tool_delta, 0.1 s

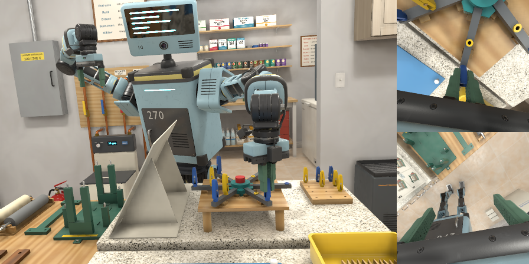R -450 20 1374, 0 100 0, -87 0 50, 110. L 162 306 808, 0 100 -1, 91 1 40, 11. Base. Camera 1336, -1 18 98, 100 6 0

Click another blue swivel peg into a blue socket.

R500500499500500500500 L500500496500500500489 B500500500
